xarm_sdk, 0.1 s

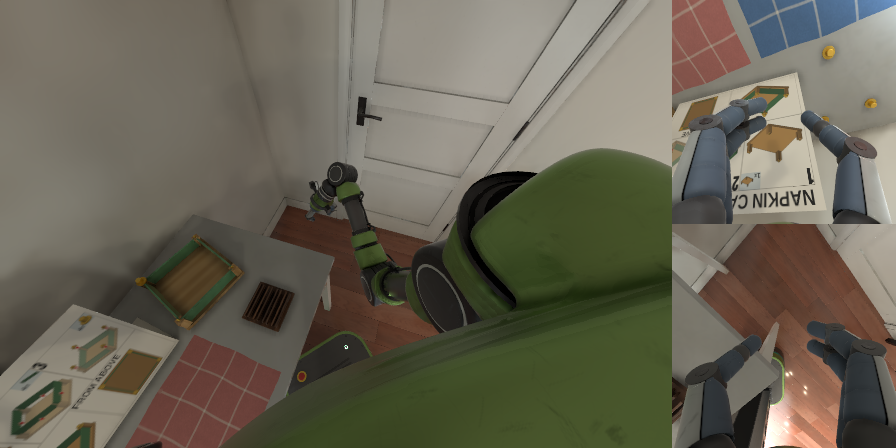R 570 -236 931, 23 0 -97, 9 -100 2, 50, tips 0 -34 146, 12 33 147, -12 33 147. L 190 702 1042, 2 -6 -100, -30 95 -7, 37, tips 0 28 145, 12 -27 146, -12 -27 146. Base. Camera 94 -33 1657, 47 -27 -84, -50 -87 0
right.set_servo_cartesian([570.4, -235.6, 931.3, 178.6, -13.2, 5.3])
right.set_gripper_position(339)
right.move_thumb(0.0, -34.3, 145.7)
right.move_index(11.5, 33.1, 146.5)
right.move_middle(-11.5, 33.1, 146.5)
left.set_servo_cartesian([189.5, 702.4, 1042.4, -176.2, -0.1, -162.6])
left.set_gripper_position(252)
left.move_thumb(0.0, 27.7, 145.4)
left.move_index(11.5, -26.7, 146.4)
left.move_middle(-11.5, -26.9, 146.2)
base.move(0.0, 0.0, 0.0)

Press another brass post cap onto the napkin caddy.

right.set_servo_cartesian([570.4, -235.4, 931.3, 178.6, -13.1, 5.3])
right.set_gripper_position(340)
right.move_thumb(0.0, -34.6, 145.7)
right.move_index(11.5, 33.1, 146.1)
right.move_middle(-11.5, 33.1, 146.1)
left.set_servo_cartesian([135.4, 744.2, 1003.4, -176.5, -0.5, -156.6])
left.set_gripper_position(250)
left.move_thumb(0.0, 28.4, 145.3)
left.move_index(11.5, -25.9, 146.3)
left.move_middle(-11.5, -27.0, 146.1)
